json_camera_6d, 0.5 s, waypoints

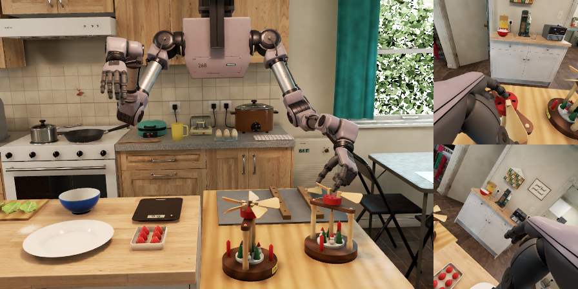R -306 -147 1334, 7 100 -4, 18 -5 -98, 96, tips 15 -12 123, 26 105 124, 5 106 125, -16 106 122, -40 102 103. L 359 130 1333, -58 82 0, -34 -24 91, 55, tips 15 1 124, 25 -94 125, 5 -43 74, -11 -40 66, -27 -38 59. Base. Camera 1485, -2 -98 -21
{"right": {"position": [-0.306, -0.147, 1.334], "rotation": [0.982, -0.059, 0.179, 0.176, -0.052, -0.983], "gripper": 0.096, "thumb": [0.015, -0.012, 0.123], "index": [0.026, 0.105, 0.124], "middle": [0.005, 0.106, 0.125], "ring": [-0.016, 0.106, 0.122], "little": [-0.040, 0.102, 0.103]}, "left": {"position": [0.359, 0.130, 1.333], "rotation": [-0.740, -0.527, -0.419, -0.343, -0.240, 0.908], "gripper": 0.055, "thumb": [0.015, 0.001, 0.124], "index": [0.025, -0.094, 0.125], "middle": [0.005, -0.043, 0.074], "ring": [-0.011, -0.040, 0.066], "little": [-0.027, -0.038, 0.059]}, "base": [0.000, 0.000, 0.000]}

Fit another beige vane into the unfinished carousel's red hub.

{"right": {"position": [-0.306, -0.147, 1.334], "rotation": [0.982, -0.059, 0.179, 0.176, -0.052, -0.983], "gripper": 0.096, "thumb": [0.015, -0.012, 0.123], "index": [0.026, 0.105, 0.124], "middle": [0.005, 0.106, 0.125], "ring": [-0.016, 0.106, 0.122], "little": [-0.040, 0.102, 0.103]}, "left": {"position": [0.369, 0.115, 1.401], "rotation": [-0.788, -0.459, -0.411, -0.340, -0.234, 0.911], "gripper": 0.046, "thumb": [0.015, -0.006, 0.124], "index": [0.024, -0.087, 0.125], "middle": [0.005, -0.043, 0.074], "ring": [-0.011, -0.040, 0.066], "little": [-0.027, -0.038, 0.060]}, "base": [0.000, 0.000, 0.000]}
